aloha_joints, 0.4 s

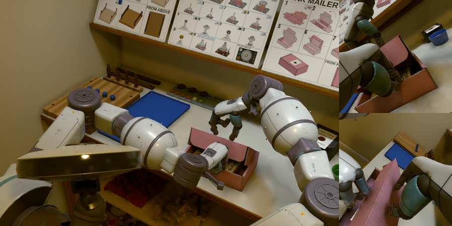R joints 130 33 -83 78 119 -73 -48, 824 -38 982, 1 2 -100, -3 100 2, 25, tips 19 26 153, 22 90 154, 9 54 93. L joints 128 24 -97 122 24 -97 100, 729 -77 909, 47 2 -88, -88 -4 -47, 0, tips 21 -50 153, 30 -63 155, 6 -65 153. Torso joints 282. Base. Camera -223 -468 1852, 69 44 -57, 54 -84 0
[2.233, 0.424, -1.691, 2.136, 0.426, -1.689, 1.746, 0.00, 0.021, -0.050, 0.153, 0.030, -0.063, 0.155, 0.006, -0.065, 0.153, 2.274, 0.578, -1.447, 1.366, 2.082, -1.275, -0.846, 0.21, 0.019, 0.026, 0.153, 0.022, 0.090, 0.154, 0.009, 0.054, 0.093, 0.282, 0.000, 0.000, 0.000]

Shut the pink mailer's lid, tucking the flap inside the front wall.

[2.230, 0.401, -1.793, 2.175, 0.196, -1.764, 1.817, 0.00, 0.022, -0.055, 0.151, 0.030, -0.057, 0.153, 0.006, -0.067, 0.154, 2.248, 0.621, -1.466, 1.455, 2.072, -1.224, -0.823, 0.21, 0.023, 0.026, 0.153, 0.022, 0.089, 0.154, 0.009, 0.055, 0.093, 0.281, 0.000, 0.000, 0.000]
